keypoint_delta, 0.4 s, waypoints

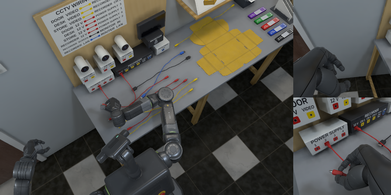R -294 1382 651, -65 72 23, 34 1 94, 1, tips 15 35 125, 16 58 125, 7 44 68, -10 41 61, -22 40 55. L -540 1192 342, 32 88 35, 74 0 -67, 14, tips 15 -26 124, 15 -68 126, 6 -44 74, -10 -40 66, -22 -39 59. Base. Camera 2246, -3 89 45, 100 3 0

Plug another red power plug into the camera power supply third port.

R495507533545505573555505555t501505499i501495498m500500500r500500500l501500500 L499500500498500503504500497t499499500i500500499m500500500r500500500l500500500 B500500500
